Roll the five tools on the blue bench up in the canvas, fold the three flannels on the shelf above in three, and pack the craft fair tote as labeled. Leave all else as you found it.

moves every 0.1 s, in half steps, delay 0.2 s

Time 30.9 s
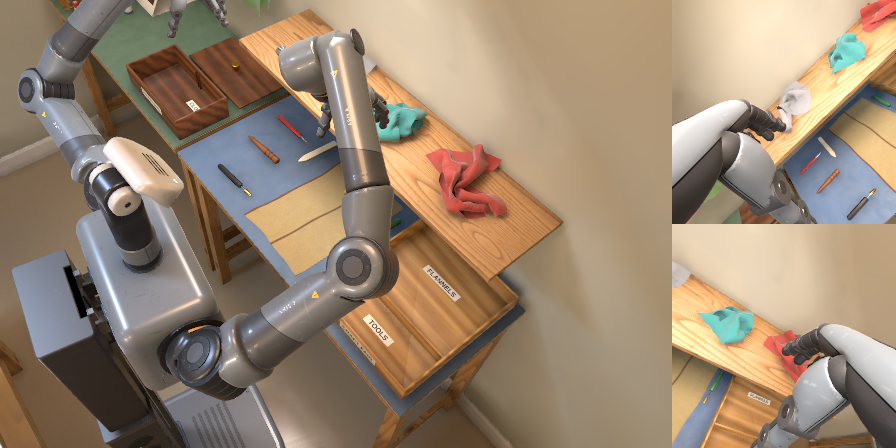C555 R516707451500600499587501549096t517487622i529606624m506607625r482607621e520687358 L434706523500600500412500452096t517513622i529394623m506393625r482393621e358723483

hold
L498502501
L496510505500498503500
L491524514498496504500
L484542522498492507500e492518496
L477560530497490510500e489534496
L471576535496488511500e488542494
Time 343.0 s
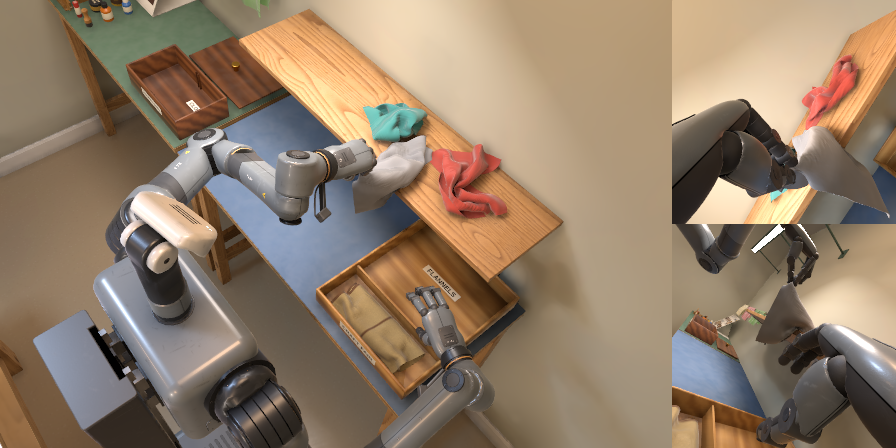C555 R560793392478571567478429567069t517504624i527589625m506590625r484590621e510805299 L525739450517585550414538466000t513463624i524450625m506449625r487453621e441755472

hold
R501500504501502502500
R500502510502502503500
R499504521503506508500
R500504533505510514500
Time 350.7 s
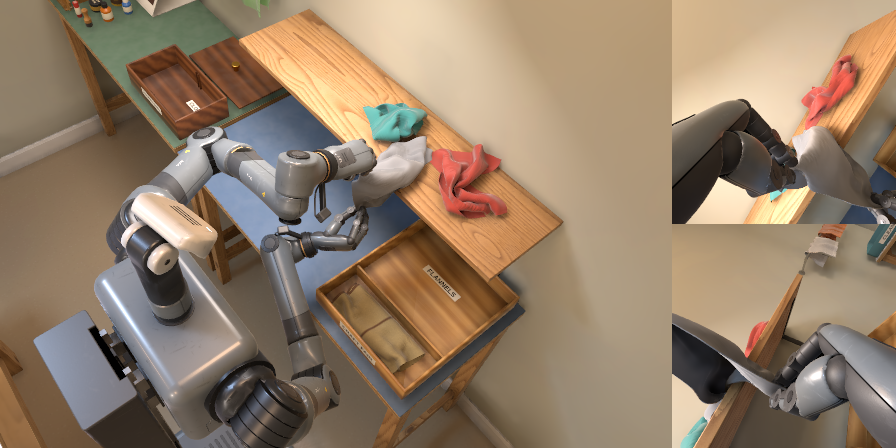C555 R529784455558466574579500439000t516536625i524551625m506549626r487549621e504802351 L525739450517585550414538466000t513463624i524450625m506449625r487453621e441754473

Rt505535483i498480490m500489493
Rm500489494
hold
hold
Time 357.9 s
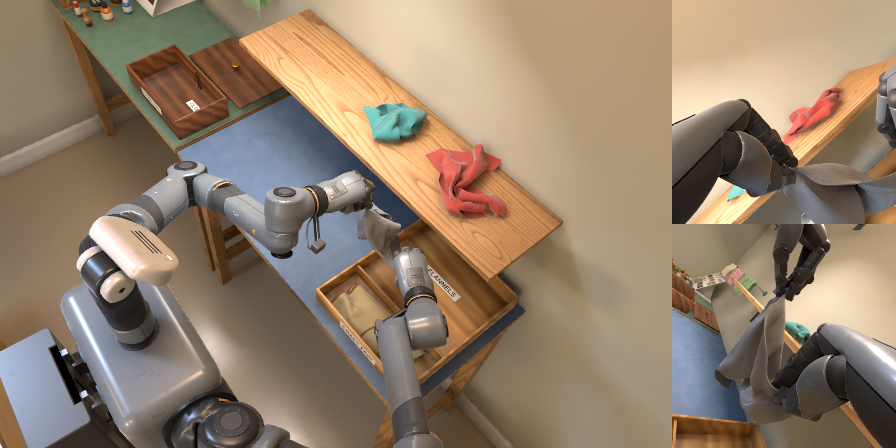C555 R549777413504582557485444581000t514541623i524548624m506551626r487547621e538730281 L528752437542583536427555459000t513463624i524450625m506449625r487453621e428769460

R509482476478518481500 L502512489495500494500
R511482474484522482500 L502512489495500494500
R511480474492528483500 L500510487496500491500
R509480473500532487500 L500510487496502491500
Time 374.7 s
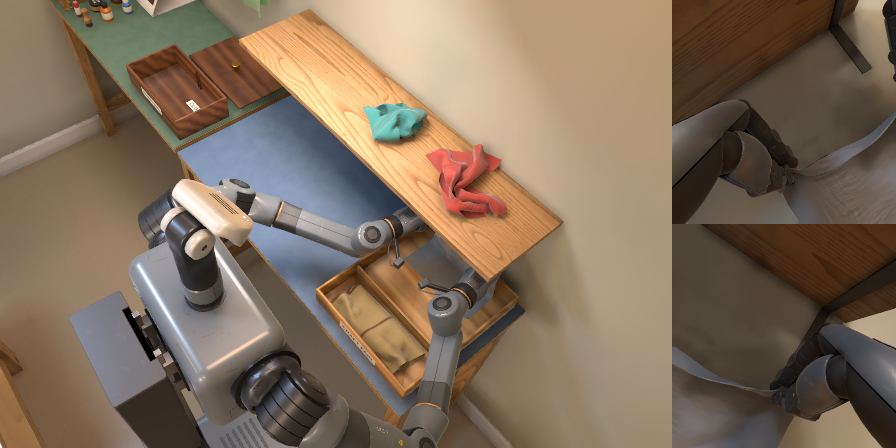C555 R611811436551565557550424541000t515540623i524549624m506549626r487547621e549788315 L583811471567565536448576461000t513463624i524450625m506449625r487453621e452789463

R478520484485500514500 L478520484488500517500
R480520483486500515500 L478520484489500518500
R478520481486500515500 L478520484490500517500
R477518483486500515500 L478518484490498517500
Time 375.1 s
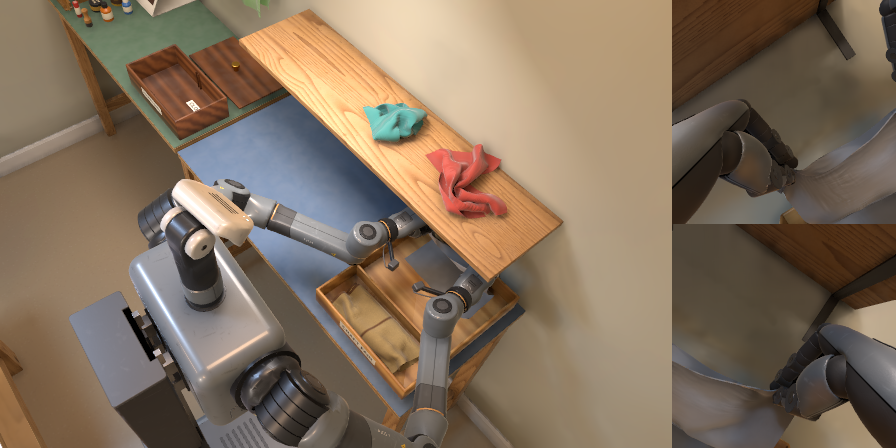C555 R605817432542577549559436550000t515541623i524549624m506549626r487547621e551784310 L578817467557577529438564454000t513463624i524450625m506449625r487453621e448789464

R478516484485500514500 L477516483490498517500
R481516485485500514500 L480514483490500517500e497492510
R481514485485500514500 L481514485489500516500
R483512488488502511500 L484512489491500514500
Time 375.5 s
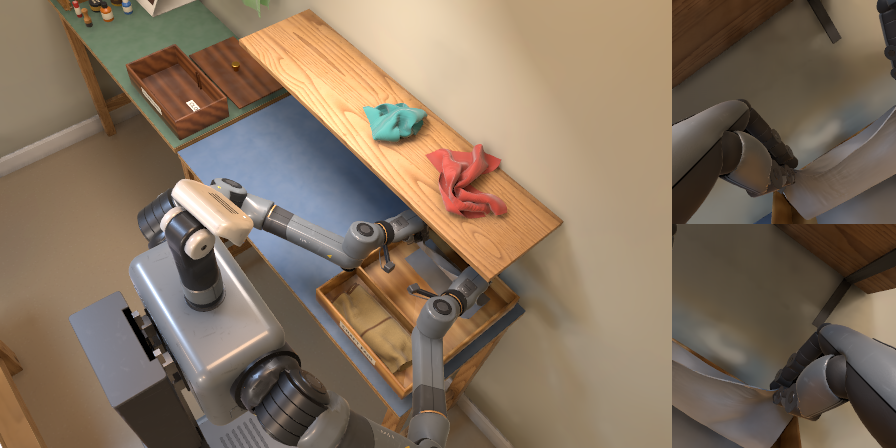C555 R601821428534584542564447555000t515541623i524549625m506549626r487547621e553780307 L573821464548584524432553450000t513463624i524450625m506449625r487453621e447789464

R486510491490502510500 L487510490494500512500
R492506493492500506500 L492506493496500508500
R495502496 L496502495
L499500498
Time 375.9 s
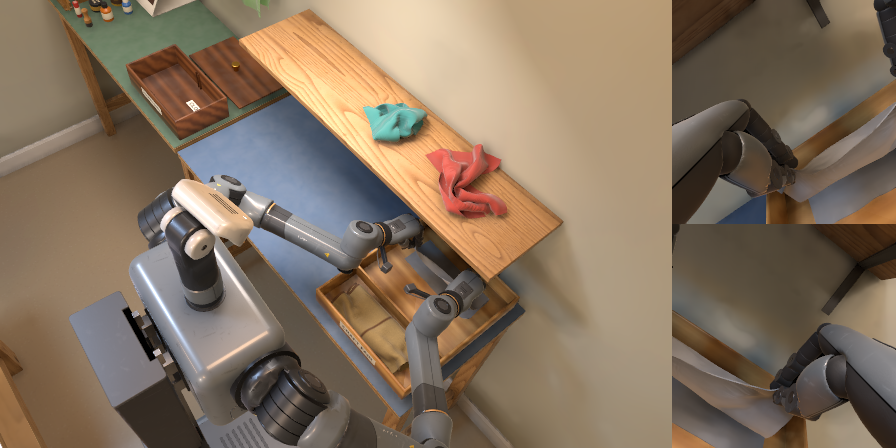C555 R597824425527590534569457559000t515541623i524549625m506549626r487547621e555777306 L569824461539590518426542447000t513463624i524450625m506449625r487453621e446788466

hold
hold
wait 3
R498502497500500503500 L495502496
R492506493e502494496 L490506493498500501500
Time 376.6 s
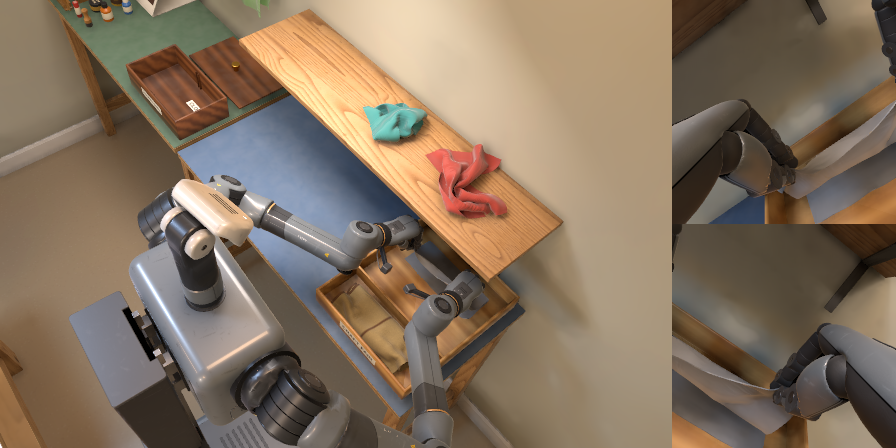C555 R596824425526591532569459560000t515541623i524549625m506549626r487547621e555776306 L569824460538591517426541447000t513463624i524450625m506449625r487453621e446788466

R486512488498500501500 L484510489498500504500
R482514486497500502500 L482514486
R481516485 L482516486500500503500
R483514488497500502500 L483516488498500504500
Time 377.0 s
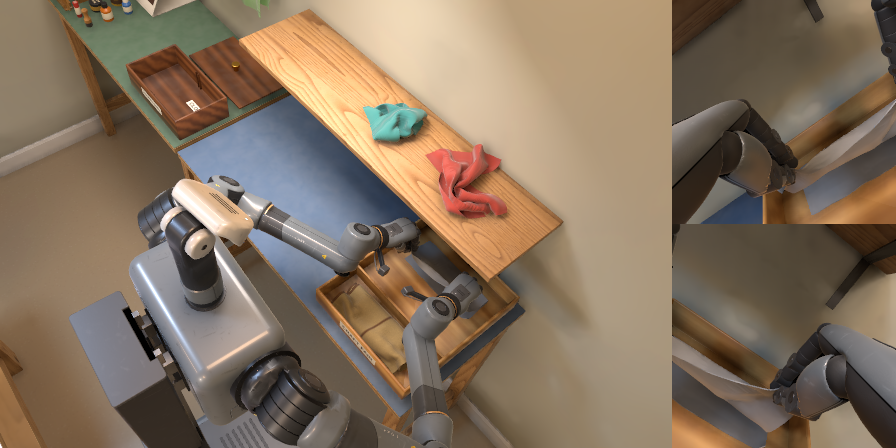C555 R594826423525592532570460560000t515541623i524549625m506549626r487547621e555775305 L566826458536592516425539447000t513463624i524450625m506448625r487453621e445789466

R490514493495500504500 L490514493496500505500
R497514500496500505500 L499514498496500505500
R506518505495500506500 L506516505495500506500
R513520510493500508500 L513520510493500508500
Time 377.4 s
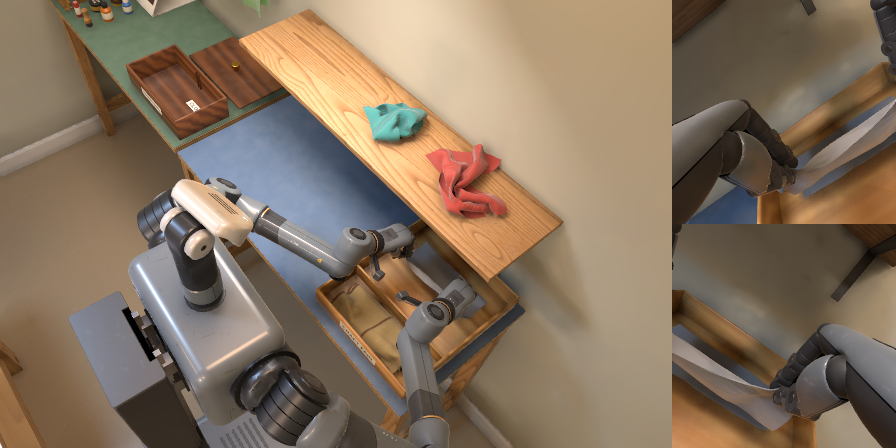C555 R591829421523593529570464561000t515541623i524549625m506549626r487547621e554776303 L563829456534593515424536446000t513463624i524450625m506448625r487453621e443790465

R517522512492500509500 L518522514494500509500e522490503
R518524514492500509500 L519524515494502509500
R519524515492500509500 L519524515494502509500
R519522515492500509500 L518524514493500510500
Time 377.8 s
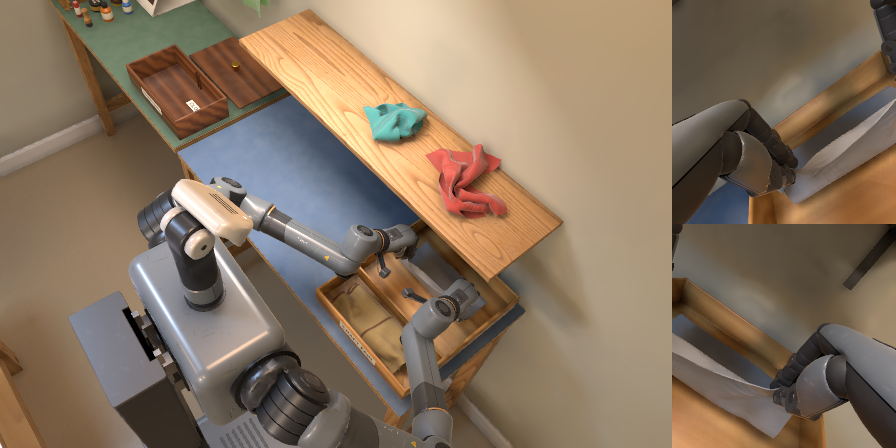C555 R594834422517595525572471563000t515541623i524549625m506549626r487547621e556776307 L566834458528595511422529445000t513463624i524450625m506448625r487453621e446789465

R519520515493498508500 L521522514494500509500
R520520517493498508500 L522520516494500509500
R522518519493500508500 L522518519496500508500
R522516519495500506500e509488536 L522516519495502506500
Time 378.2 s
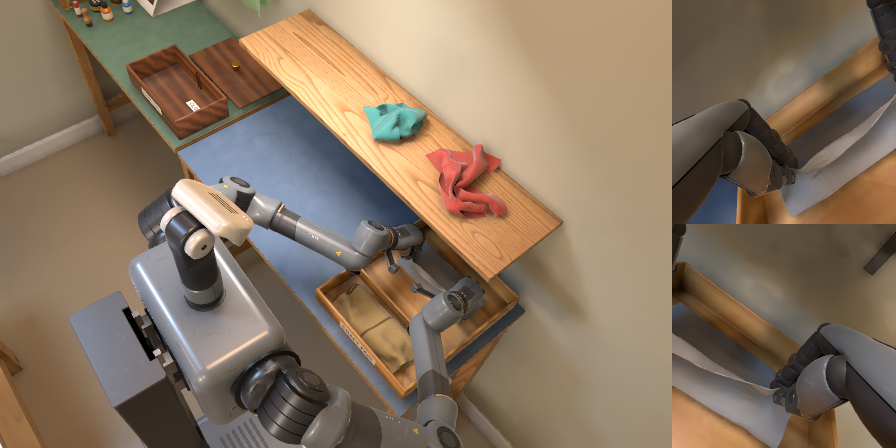C555 R599840426510598519573480565000t515541623i524550625m506549626r487547621e558774316 L571840462520598506420520444000t513463624i524450625m506448625r487453621e453787464

R522514519495500506500 L522516519495502506500
R523514517494500505500 L523514517496500508500
R520514517494500505500 L522512516498500507500
R518510514495500504500 L518510514498500504500
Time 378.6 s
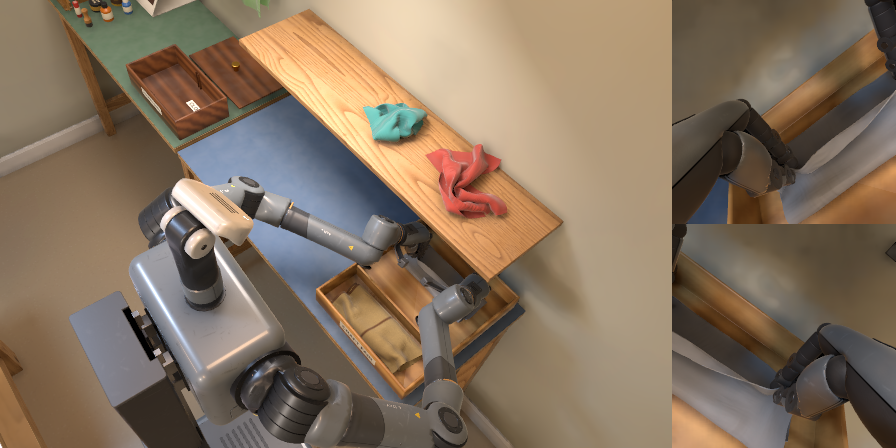C555 R603843430506599515574486566000t515541623i524550625m506549626r487547621e559773321 L575843465516599502418514444000t513463624i524450625m506448625r487453621e458786463

R512506509498500504500 L510506510497500502500
L504502505498500501500
R500500500 L501500502
hold
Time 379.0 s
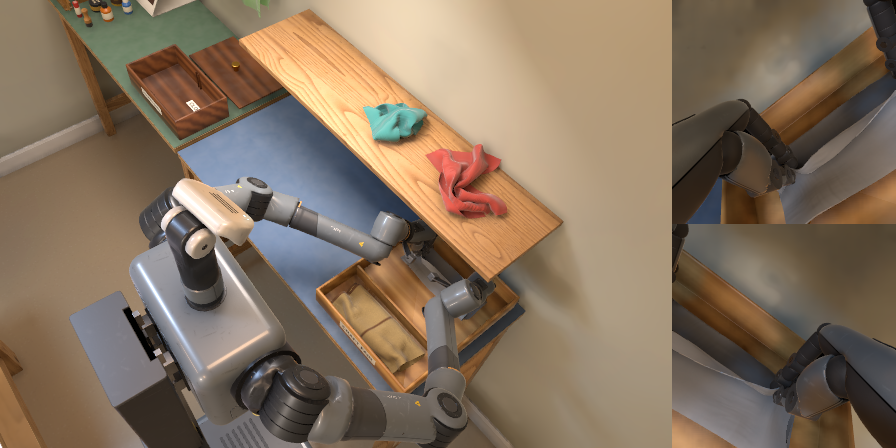C555 R606845432503599512574490566000t515541623i524550625m506549626r487547621e560772328 L578845468513599500418510444000t513463624i524450625m506448625r487453621e463784462

hold
hold
R504502505498500501500 L505502504
R508504507 L508502507498500501500
R510504507498500501500 L510504507
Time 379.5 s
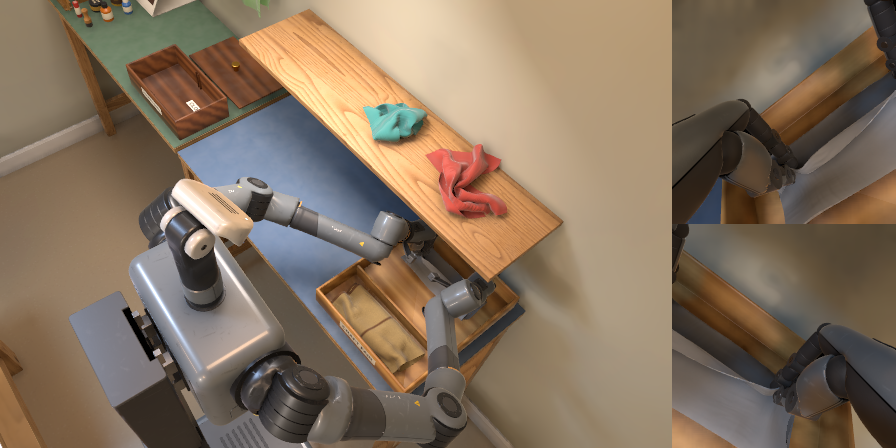C555 R606845432503599513574489566000t515541623i524550625m506549626r487547621e560772328 L578845468513599500418511444000t513463624i524450625m506448625r487453621e463784461

R510504507 L509504508500500503500
R506502505498500501500 L505502504
L501500502
hold
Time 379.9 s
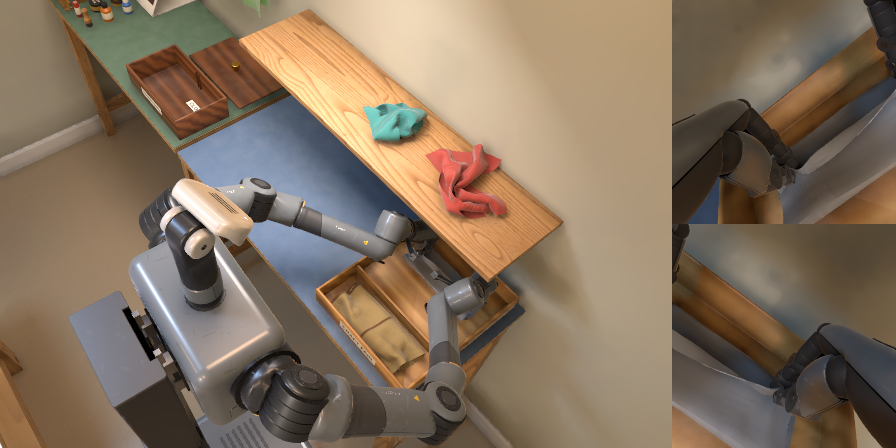C555 R608846434502599512574491566000t515541623i524550625m506549626r487547621e560772331 L580846469511599499418509444000t513463624i524450625m506448625r487453621e466783460

hold
R503498500i498480490 L503498500
R504498502t504519491i499488494m500495495r500505500 L505498504t506481492i499509496m500503497r500495500
R505498504t503500498i501506500m500508498r499510500 L506498505t504498498i501493501m500493499r499490500
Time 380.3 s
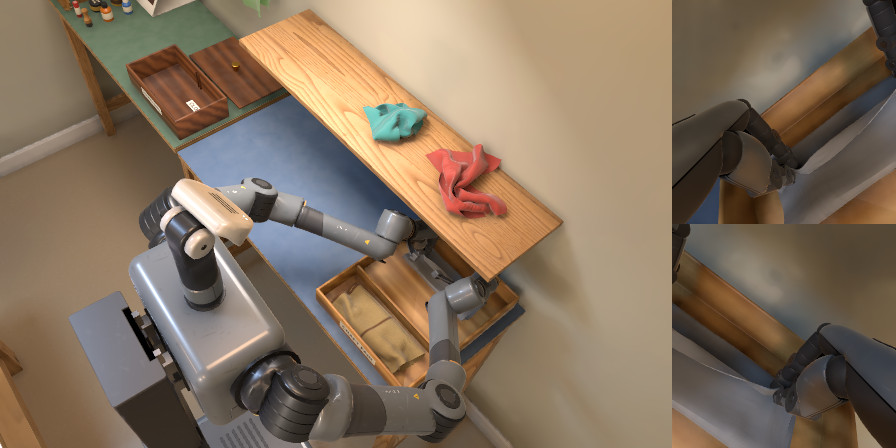C555 R608846434502599511574491567000t515541623i524550625m506549626r487547621e560771332 L580846469511599500418509444000t513463624i524450625m506448625r487453621e466783460

R505498504t502486501i501514500m500516498r498521502 L505498504t504510500i501485500m500485500r498479502
R505498506t502483502i502517501m500515499r499516501 L504498505t503512500i502483500m500486500r499485501
R504498505t501484502i501514499m500511499r499508499 L504498505t501513501i501486499r499490499
R504498505t500494501i501506500m500504500r500502499 L505498504t500505500i501494500m500497500
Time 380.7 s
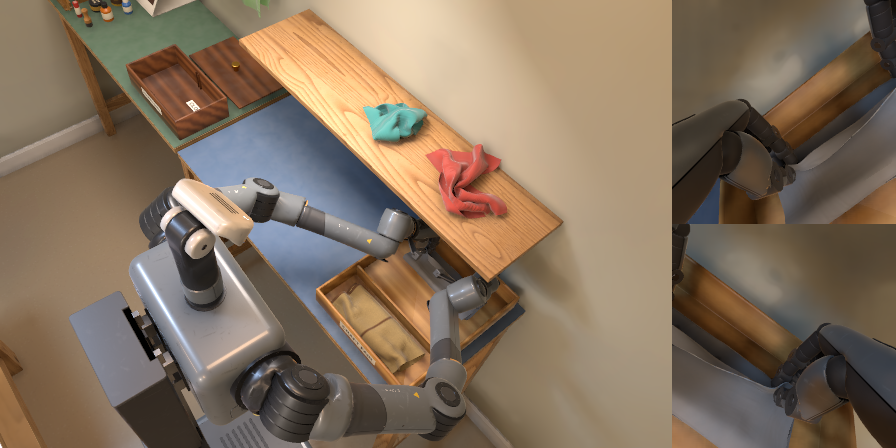C555 R609846434502599511574491566001t516540622i524556625m506557625r486558622e560771333 L582846470511599499418509444002t516462623i524445625m506442624r486442622e467783460

R505498504r500501499 L505498504i500499500
R505498504i500499500 L505498504i500501500
R505498504 L504498505
R504498505 L505498504
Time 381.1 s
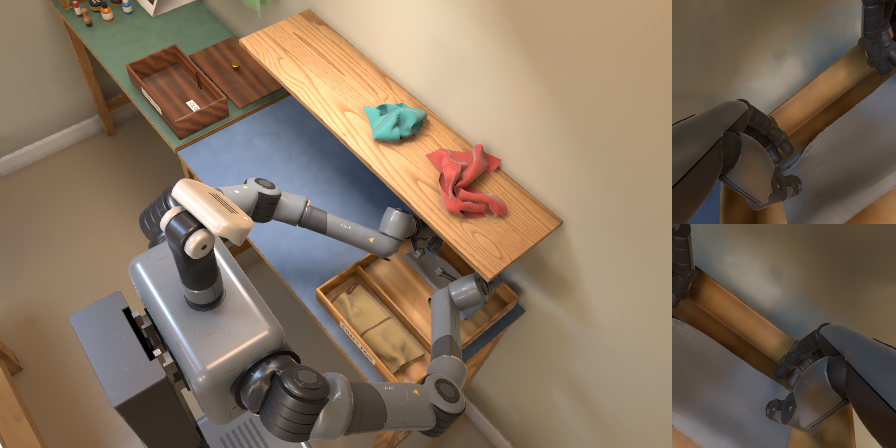C555 R610845436502599511574491567025t517526624i525568625m506567624r486567621e560771334 L583845471511599499418509444025t517474623i525432625m506433625r486433621e468782459

R504498505 L505498504
hold
hold
hold
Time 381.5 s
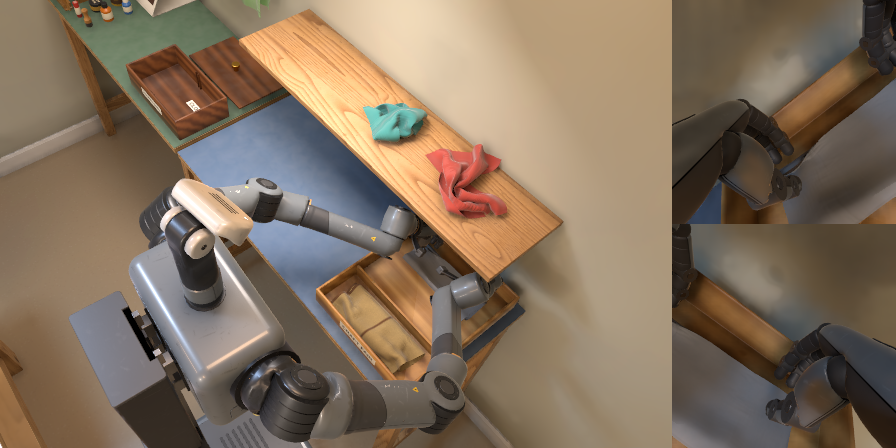C555 R612845436502599511574491567024t517526624i525567624m506567624r486567621e560770336 L584845472511599499418509444024t517474623i525433625m506433625r486432621e469782459

R500492500502500499500 L500494500
R500486500 L500488500500500497500
R503480500503500498500 L501478502502500496500e494492512
R503474500504500495500 L500474500502500496500e494492515
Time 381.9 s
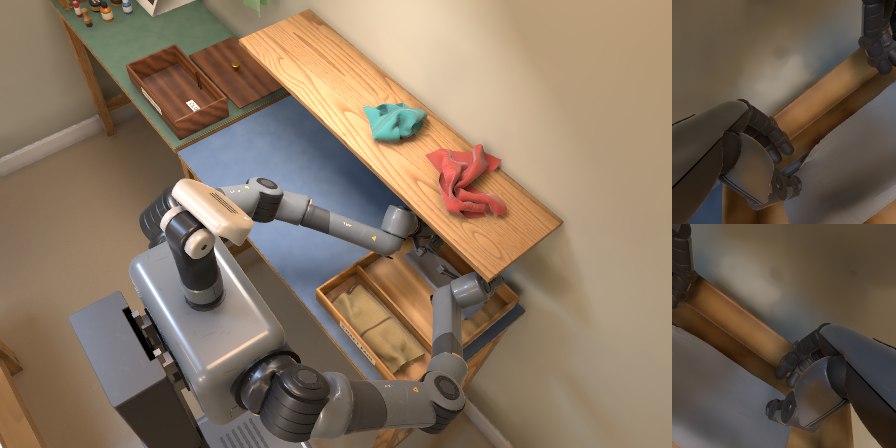C555 R612844437502599512574491566024t517526624i525567624m506567624r486567621e560770335 L584844472511599500418509444024t517474623i525433625m506433625r486432621e469782459

R499472498504500495500 L498470501504498495500e490496513
R494472495505502496500 L494472495504498495500e484500512
R486470488505502494500 L484470489505500494500
R475470481505500494500 L475470481504500492500
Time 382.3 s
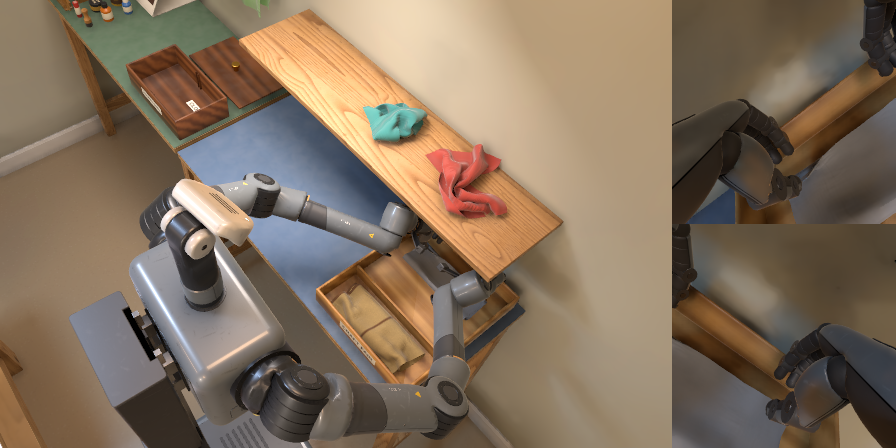C555 R612839437505599514574487566024t517526624i525567624m506567624r486567621e561769333 L584839472515599502419513443024t517474623i525433625m506433625r486432621e468781462

R472470476505500494500e505494454 L470470477504500492500
R469470476508500494500e502494453 L469472476505500494500
R470474477506500495500 L472474476505500494500
R475478481504500495500 L475478481504500495500
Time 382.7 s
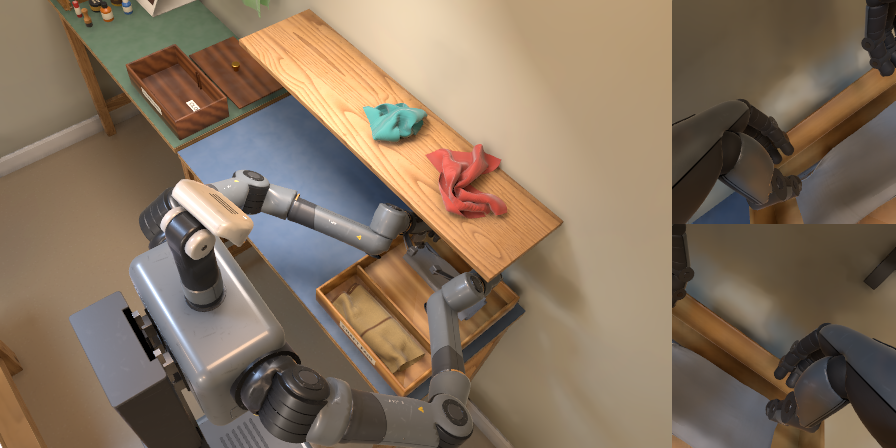C555 R607832433510598518574480565024t517526624i525567624m506567624r486567621e562769324 L579832468520598505420520444024t517474623i525433625m506433625r486432621e461782465

R486486488502500496500 L485488486502500496500
R494494495502500499500 L494492495
R499498498
L500500500
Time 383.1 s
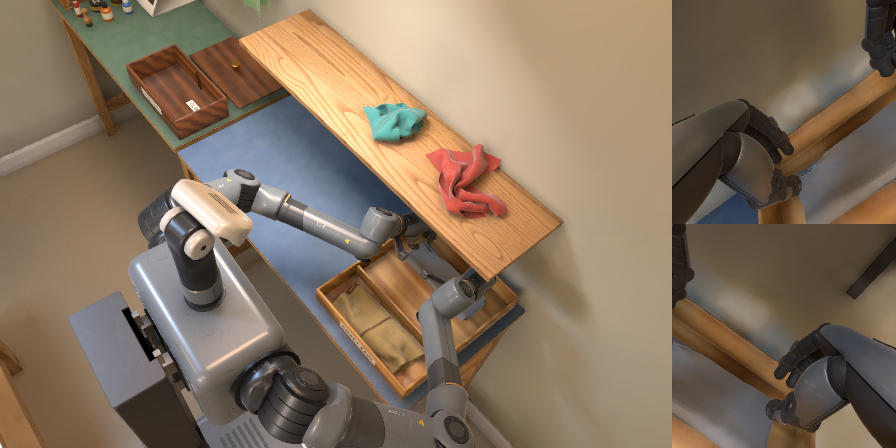C555 R603828429514597521573476564024t517526624i525567624m506567624r486567621e561769316 L575828465524597508420525445024t517474623i525433625m506433625r486432621e455783467

hold
hold
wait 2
L498500501
hold
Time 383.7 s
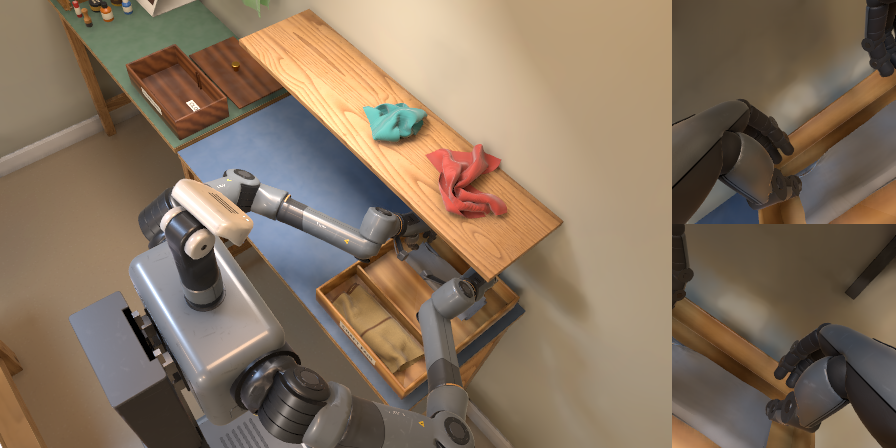C555 R603828429513597521573476564024t517526624i525567624m506567624r486567621e561769316 L575828465524597508420524445024t517474623i525433625m506433625r486432621e455783467

hold
hold
B496500500
B483500500
B468500500
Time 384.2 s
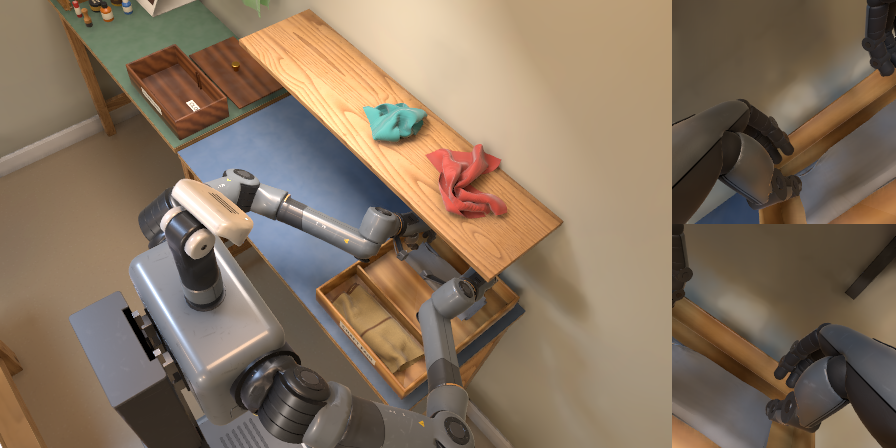C555 R603828429513597521573476564024t517526624i525567624m506567624r486567621e561769316 L574828465524597508420524445024t517474623i525433625m506433625r486432621e455783467

B458500499
B457500499
B466500499
B483500500
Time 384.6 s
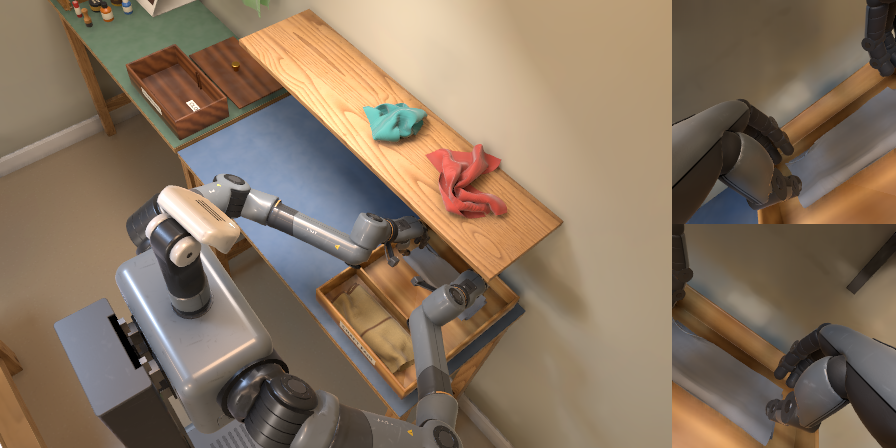C555 R594829424513597521573477564024t517526624i525567624m506567624r486567621e552769309 L566829459523597508420524444024t517474623i525433625m506433625r486432621e446783460

hold
hold
hold
hold
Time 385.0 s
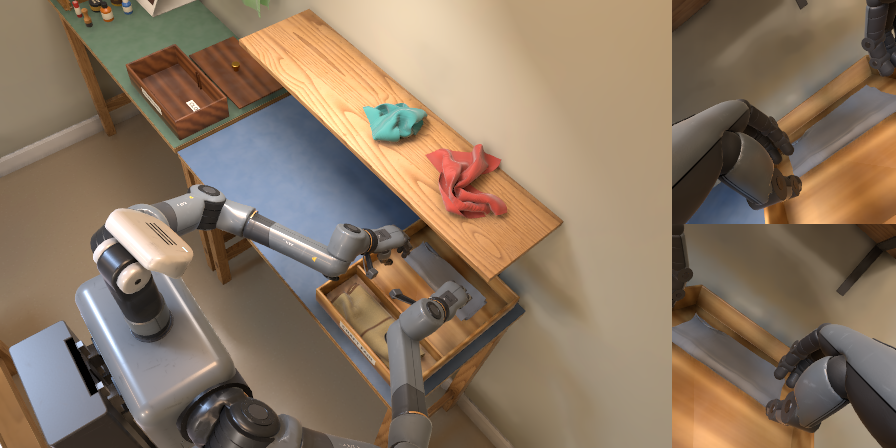C555 R585827416514597522573475564024t517526624i525567624m506567624r486567621e544769304 L557827452524597508420525445024t517474623i525433625m506433625r486432621e438783455

hold
L495496496
hold
R505506504
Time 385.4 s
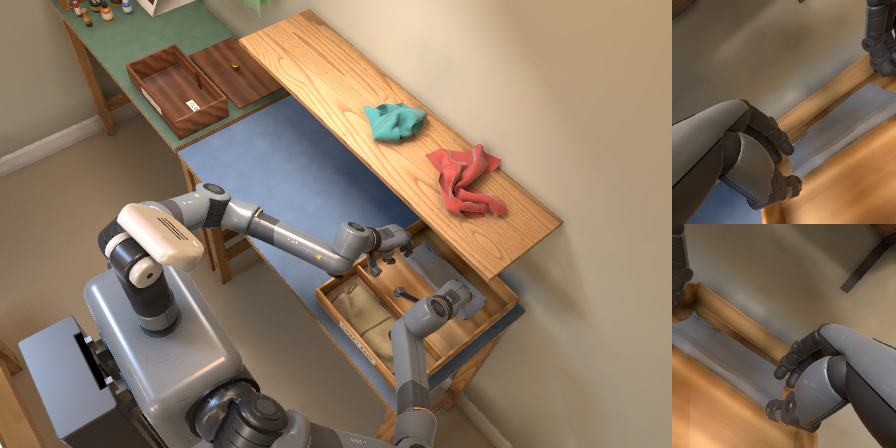C555 R586827417513597521573476564024t517526624i525567624m506567624r486567621e544769304 L558827453524597508420524445024t517474623i525433625m506433625r486432621e439783455

hold
Rt500499500i500502500m500502500r500502500 Lt500502500i500498500m500498500r500498500
R491492492502500499500t500493500i501507500m500507500r499507500 L490492493502500499500t500508500i501492500m500492500r499492500
R486486488503500498500t500488500i501512500m500512500r499512500 L484488489502500496500t500513500i501487500m500487500r499488500
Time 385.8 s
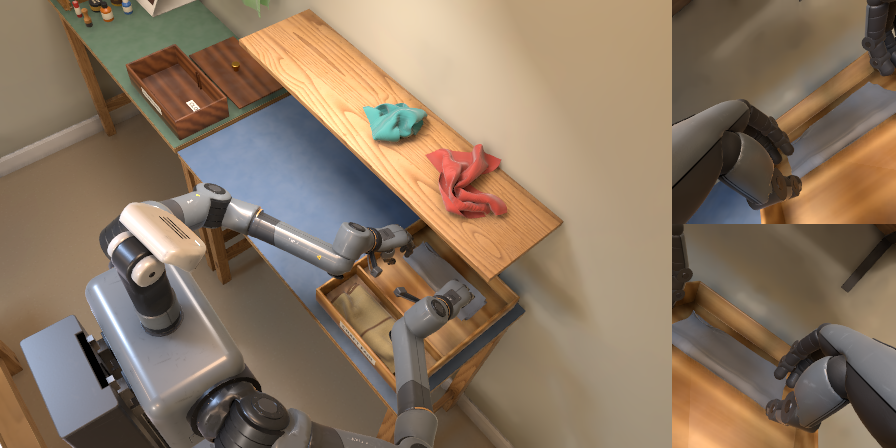C555 R586828417513597521573476564024t517526624i525567624m506567624r486567621e544769304 L558828453524597508420524445024t517474623i525433625m506433625r486432621e438783455

R480482480505500494500t500487500i501513500m500513500r499513500 L476482485502500493500t500513500i501487500m500487500r499487500
R472476473507500492500 L469474479504498492500
R467470470507502492500 L461470475506498491500
R465468467507502492500 L459468473506498491500i500499500r500499500
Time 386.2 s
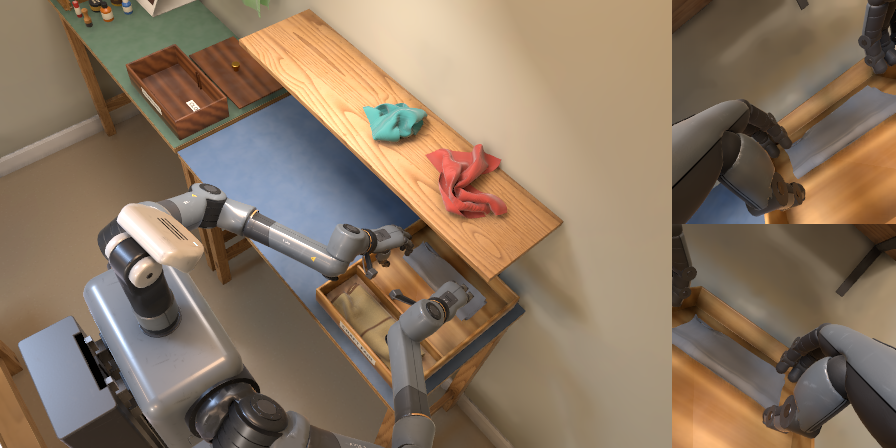C555 R583825414516596524572472563049t517514624i527580625m506580625r484580621e543769298 L554825451527596510421528445050t517486623i527419625m506419625r484419621e433785456

R465468467508500491500 L459468473507500490500e466502508
R465470467508500491500 L459466473507500490500
R466466468507502492500e490486457 L459466476507498492500
R468462471507500492500 L464462479505498494500
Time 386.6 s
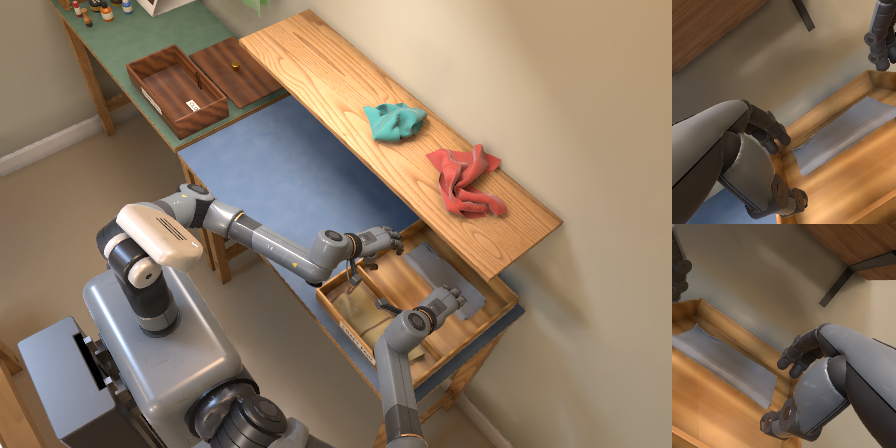C555 R576819408522593529571465561054t517512624i527582624m506583624r484582621e541769290 L547819446533593514424535446055t517489623i527418625m506417625r484417621e427786457

R476454478504500495500 L471454485504500495500
R484444485503500498500 L475442494
R488434491 L480436500500498500500
R490430493e510458490 L484432505e500478517
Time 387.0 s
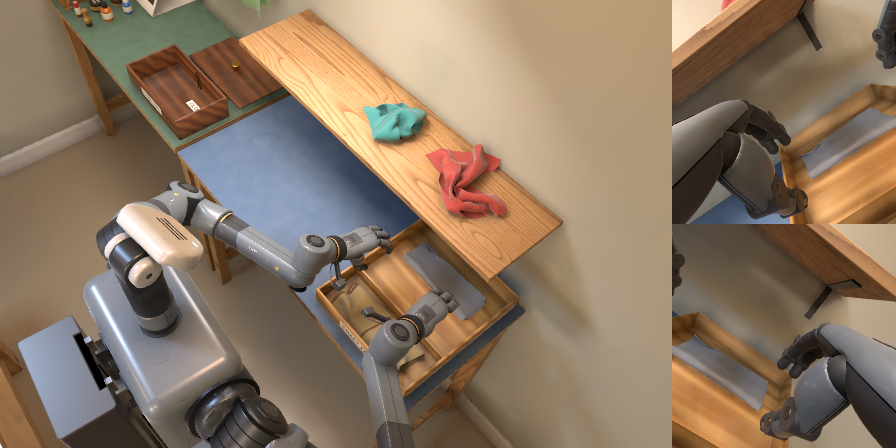C555 R570810402527591533569458559054t517512624i527582624m506583624r484582621e539766282 L539810441538590518426542447055t517489623i527418625m506417625r484417621e421786458

R491428494e511454492 L485428506500498500500e503474520
R492428493e510456493 L485428504e505474516
R492426493e507458492 L485428504e506476515
R492426493e506458495 L485426504e508476514
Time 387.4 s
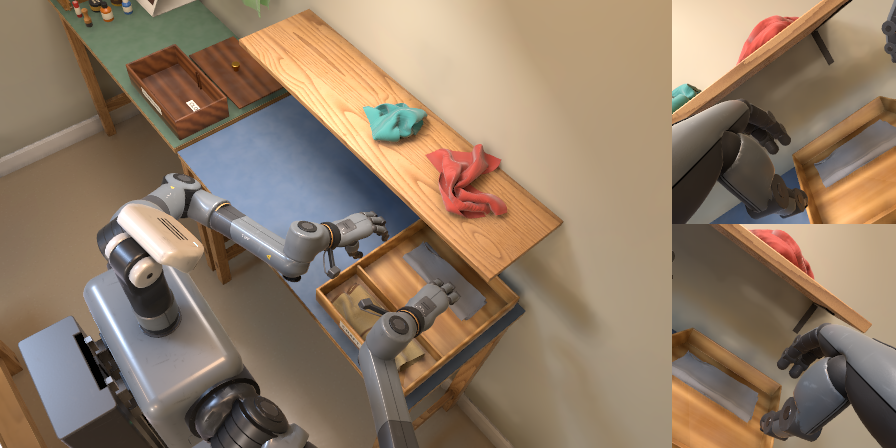C555 R568796401527590534569458558054t517512624i527582624m506583624r484582621e541758279 L536796442539590519427542446055t517489623i527418625m506417625r484417621e421781461

R495426496498500501500e506456498 L486426508500498503500e514474515
R500420500497500502500 L490420510498498504500e521470514
R502418503495500504500 L495420514499498506500e526468515
R504422505495500506500 L499424516498500507500e530466513
